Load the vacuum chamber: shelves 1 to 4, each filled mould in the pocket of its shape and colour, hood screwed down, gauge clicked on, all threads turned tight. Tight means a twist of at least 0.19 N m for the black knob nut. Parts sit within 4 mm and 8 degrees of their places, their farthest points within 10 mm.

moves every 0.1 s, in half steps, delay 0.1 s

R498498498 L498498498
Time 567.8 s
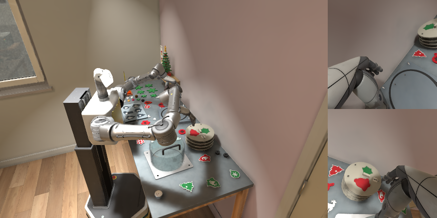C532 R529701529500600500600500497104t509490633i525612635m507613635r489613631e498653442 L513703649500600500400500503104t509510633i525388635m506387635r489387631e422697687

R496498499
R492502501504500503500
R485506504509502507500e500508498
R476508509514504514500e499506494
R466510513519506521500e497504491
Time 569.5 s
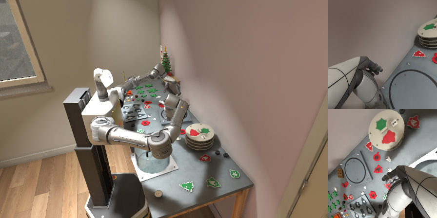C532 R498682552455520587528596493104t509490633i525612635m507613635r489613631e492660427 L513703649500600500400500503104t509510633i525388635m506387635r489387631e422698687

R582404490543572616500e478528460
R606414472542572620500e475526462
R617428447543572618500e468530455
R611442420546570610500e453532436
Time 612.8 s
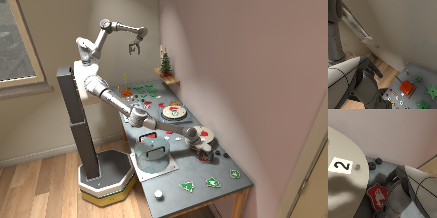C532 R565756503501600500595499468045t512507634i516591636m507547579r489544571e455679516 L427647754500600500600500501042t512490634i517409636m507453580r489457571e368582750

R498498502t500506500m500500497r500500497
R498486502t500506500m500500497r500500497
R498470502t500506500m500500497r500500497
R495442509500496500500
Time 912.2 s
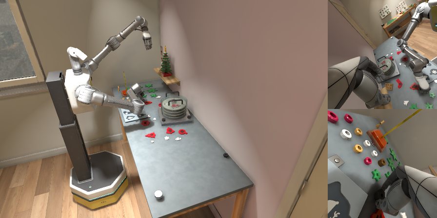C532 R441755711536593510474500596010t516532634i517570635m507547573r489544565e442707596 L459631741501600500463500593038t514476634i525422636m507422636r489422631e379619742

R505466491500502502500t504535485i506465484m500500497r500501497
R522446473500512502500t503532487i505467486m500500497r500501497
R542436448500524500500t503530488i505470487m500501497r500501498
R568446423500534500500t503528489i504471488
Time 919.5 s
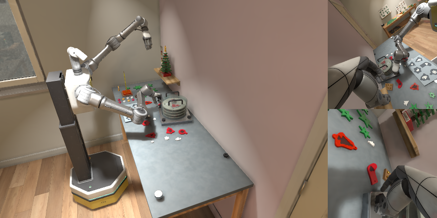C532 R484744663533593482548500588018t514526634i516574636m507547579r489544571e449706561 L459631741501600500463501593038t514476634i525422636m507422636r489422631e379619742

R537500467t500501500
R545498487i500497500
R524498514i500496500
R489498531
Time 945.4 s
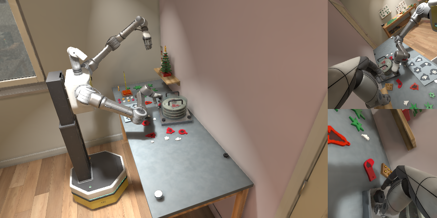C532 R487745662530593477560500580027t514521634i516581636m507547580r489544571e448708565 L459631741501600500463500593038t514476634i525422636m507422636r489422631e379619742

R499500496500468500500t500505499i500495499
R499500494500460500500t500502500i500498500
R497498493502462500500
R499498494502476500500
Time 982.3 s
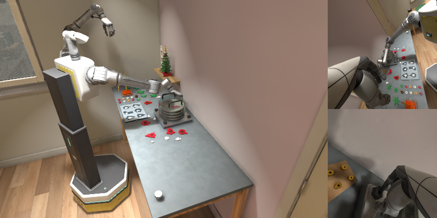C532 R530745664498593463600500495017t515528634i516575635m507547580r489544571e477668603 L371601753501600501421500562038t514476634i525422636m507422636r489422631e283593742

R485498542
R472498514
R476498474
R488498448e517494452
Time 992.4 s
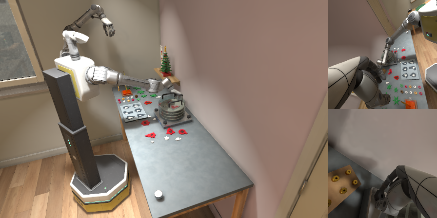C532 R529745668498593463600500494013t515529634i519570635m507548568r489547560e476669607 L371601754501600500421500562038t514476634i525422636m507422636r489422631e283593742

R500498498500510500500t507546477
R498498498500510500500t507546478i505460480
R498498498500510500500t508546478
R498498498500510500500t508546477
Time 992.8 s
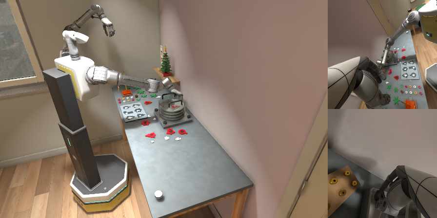C532 R529745668496593463599500489014t515530634i519570635m507549568r489547560e475669609 L371601754501600500421500562038t514476634i525422636m507422636r489422631e283593742

R498498498500510500500t508546477
R498498498500510500500t508546477
R498498498500510500500t508546477
R498498498500510500500
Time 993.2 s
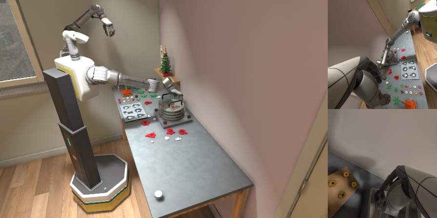C532 R529745668494593463599500484014t515529634i519570635m507549568r489547560e474670611 L371601754501600500421500562038t514476634i525422636m507422636r489422631e283593742

R498498498500510500500
R498498498500512500500
R498498498500514500500
R500498498500518500500
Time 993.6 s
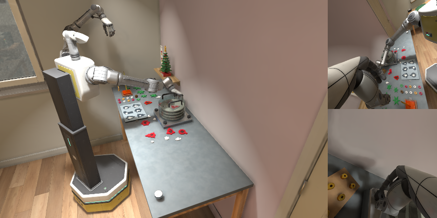C532 R529745668492593463598500480014t515529634i519570635m507549568r489547560e474670613 L371601754501600500421500562038t514476634i525422636m507422636r489422631e283593742

R500498498500518500500
R498498498
hold
R498498498500506500500
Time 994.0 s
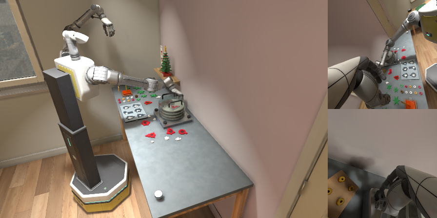C532 R529745668489593464596500472014t515529634i519570635m507549568r489547560e472670616 L371601754501600500421500562038t514476634i525422636m507422636r489422631e283593742

hold
hold
hold
Rt505525492i501479493
Rt500499500i500499500
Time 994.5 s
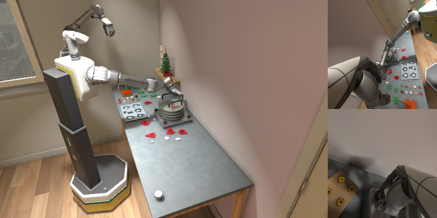C532 R529745668489593464596500471014t515529634i519570635m507549568r489547560e472670616 L371601754501600500421500562038t514476634i525422636m507422636r489422631e283593742

Ri500501500
hold
Rt500501500i500501500
Rt500500499
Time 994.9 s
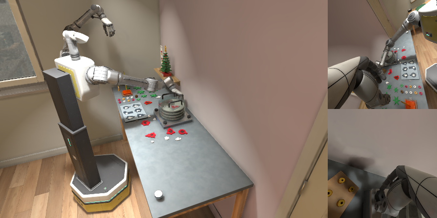C532 R529745669489593464595500470018t515527635i519573635m507549568r489547560e472670617 L371601754501600500421500562038t514476634i525422636m507422636r489422631e283593742

Rt499496499i500504500m500500501
Rt499491499i499510500m500499506r500498505
R499498496t499493500i498512500m500498508
Rt500497500i498507500m500498508r500499506
Ri498500500m500500506r500499506
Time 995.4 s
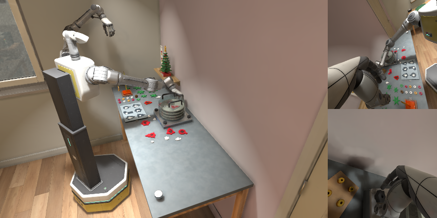C532 R529745668488593464595500469029t514520634i518582635m507547573r489545564e471670617 L371601754501600500421500562038t514476634i525422636m507422636r489422631e283593742

Rt500501500i499497500
Ri500497500m500501503r500499504
Rt500501500i500498500r500499502
hold
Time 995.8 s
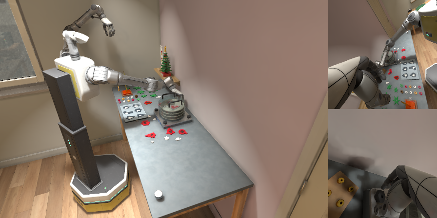C532 R529745668488593464595500469027t514521634i516581635m507547580r489543571e471670617 L371601754501600500421500562038t514476634i525422636m507422636r489422631e283593742

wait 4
R499500496
hold
hold
hold
R498486498
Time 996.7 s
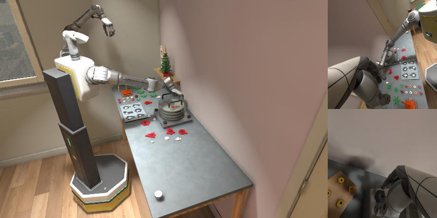C532 R529745668488593464595500469027t514521634i516581635m507547580r489543571e471671617 L371601754501600500421500562038t514476634i525422636m507422636r489422631e283593742

R499470496
R499442496
R499418496e524458486
R498394498e527444484
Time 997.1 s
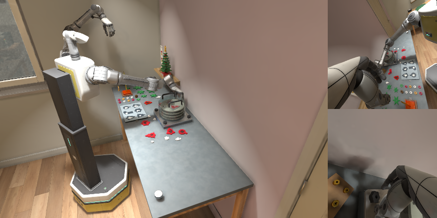C532 R529735668489593464595500470027t514521634i516581635m507547580r489543571e475665613 L371601754501600500421500562038t514476634i525422636m507422636r489422631e283593742

R498382498e524440488
R498374500e520440491
R498376498e517442496
R498386498e512446500
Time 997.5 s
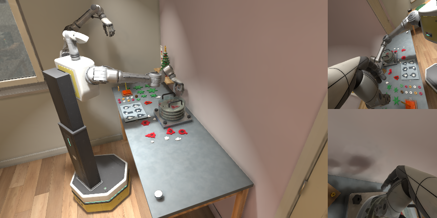C532 R529714668489593465595500470027t514521634i516581635m507547580r489543571e480656609 L371601754501600500421500562038t514476634i525422636m507422636r489422631e283593742

R498402498e507454505
R498430498e503462505
R498456498e501470506
R498480498
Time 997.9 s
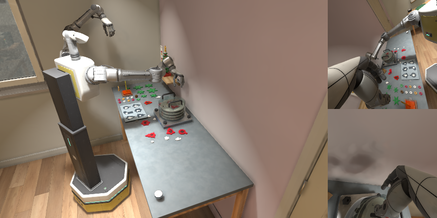C532 R529697668489593465595500470027t514521634i516581635m507547580r489543571e482646608 L371601754501600500421500562038t514476634i525422636m507422636r489422631e283593742

R498492498
R498498498
hold
hold
B498501493
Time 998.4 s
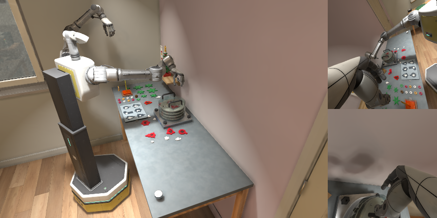C532 R529695668488593464595500469027t514521634i516581635m507547580r489543571e483644608 L371601754501600500421500562038t514476634i525422636m507422636r489422631e283593742

B493502480
B488503464
B483504450
B480506438
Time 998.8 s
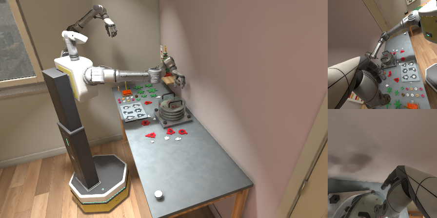C532 R531695653486593465593500463027t514521634i516581635m507547580r489543571e481644599 L378601750501600500426501567038t514476634i525422636m507422636r489422631e288593743

B477507430
B476508425
B475508423
B475508424
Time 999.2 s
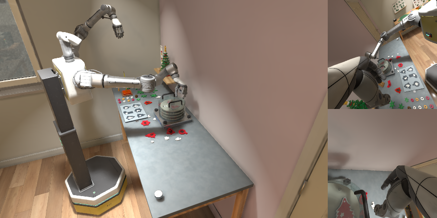C532 R528695600478593469582500443027t514521634i516581635m507547580r489543571e465644557 L401601729501600500443500582038t514476634i525422636m507422636r489422631e314593744

B477507428
B479506436
B483505447
B487504460
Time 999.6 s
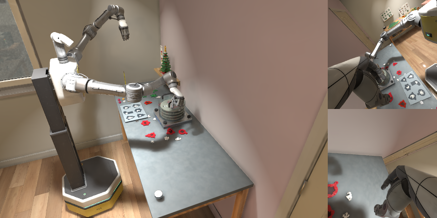C532 R516695559473593474570500429027t514521634i516581635m507547580r489543571e447644528 L415601709501600500459500591038t514476634i525422636m507422636r489422631e333593740

B492503474
hold
hold
hold
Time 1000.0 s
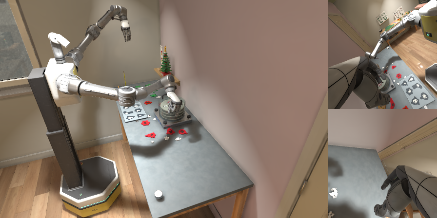C532 R512695550472593475567500426027t514521634i516581635m507547580r489543571e442644522 L419601704501600500463500593038t514476634i525422636m507422636r489422631e338593739

hold
hold
R495498495t500499500i500501500
R494502485t499496500i500504500 L496498497
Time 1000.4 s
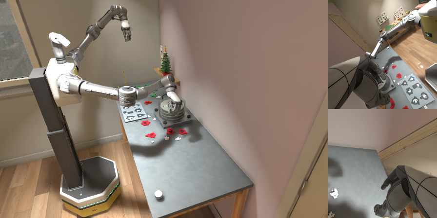C532 R513695550472593475567500426027t514521634i516581635m507547580r489543571e442644522 L419601704501600500463500593038t514476634i525422636m507422636r489422631e337593739

R491510468502498498500t499492500i500508500
R483524437505496495500i500507500
R476534407507494493500t499495500
R471542382507492491500i500502500
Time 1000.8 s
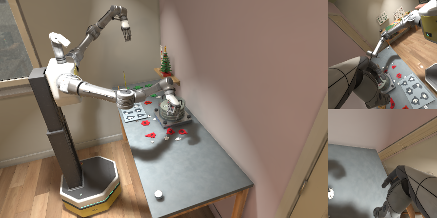C532 R510700539475594477569500427039t512513634i516589635m507547580r489543571e437646509 L419601705501600500463501593038t514476634i525422636m507422636r489422631e337593739

R469546372509492491500e445500386
R468548368509492493500
R469548370509492493500
R469548372509492491500
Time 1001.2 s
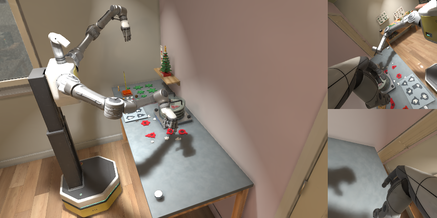C532 R504710513482596481573500432040t512512634i516590635m507547580r489543571e424645485 L419601704501600500463500593038t514476634i525422636m507422636r489422631e337593739

R469548374509492491500
R469546372509492491500
R467548370509490491500e431476435
R467546370509490491500e439472446
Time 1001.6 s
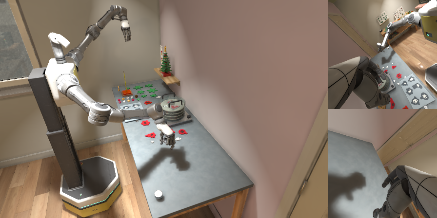C532 R500719491487598486577500436040t512512634i516590635m507547580r489543571e413643473 L419601704501600500463500593038t514476634i525422636m507422636r489422631e337593739

R467546372509492491500
R469546372509492491500
R469550372509492491500
R469548370509492491500
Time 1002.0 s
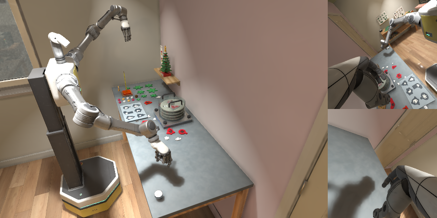C532 R494729464493599491581500441040t512512634i516590635m507547580r489543571e400638462 L419601704501600500463500593038t514476634i525422636m507422636r489422631e337593739

R469546372509492493500
R472542380509492493500
R476540395507494493500
R482530422505496493500
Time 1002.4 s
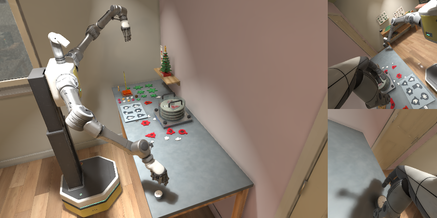C532 R488739439498600498584501446040t512512634i516590635m507547580r489543571e393639458 L419601704501600500463500593038t514476634i525422636m507422636r489422631e337593739

R487518452
R493506479500498498500
hold
R498498502500500500500
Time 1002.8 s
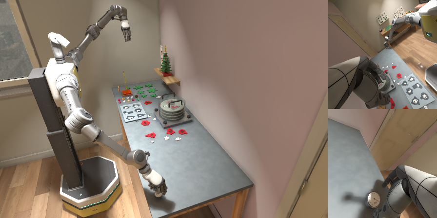C532 R487743430500600500585500448040t512512634i516590635m507547580r489543571e392642458 L419601704501600500463500593038t514476634i525422636m507422636r489422631e338593739

hold
hold
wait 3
R497496504
hold
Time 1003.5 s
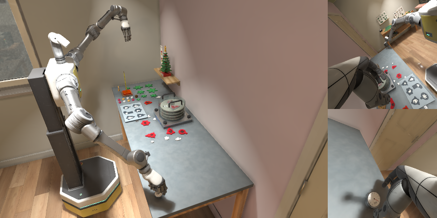C532 R487743430500600500585500448040t512512634i516590635m507547580r489543571e392643458 L419601704501600500463500593038t514476634i525422636m507422636r489422631e338593739

hold
hold
R498508502
R497520504
R499532504
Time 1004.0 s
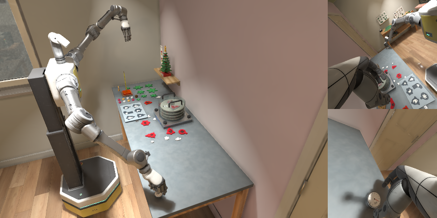C532 R487743431500600500585500448040t512512634i516590635m507547580r489543571e392643458 L419601704501600500463500593038t514476634i525422636m507422636r489422631e338593739

R499534504t500501500i500498500
R497534504t501504500i500495500
R498524502t501508500i500492500
R498512502t502510500i500490500
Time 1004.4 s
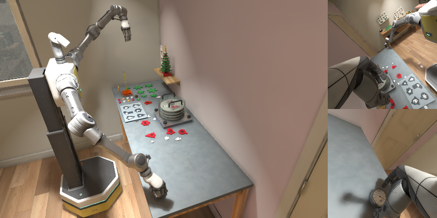C532 R487750431500600500585501448038t512513634i516588635m507547580r489543571e393650459 L419601704501600500463500593038t514476634i525422636m507422636r489422631e338593739

R498502502t501508500i500489500
Rt501507500i500495500
Rt500504499i501492498m500500499
Rt501522495i503476493m500500497r500500497
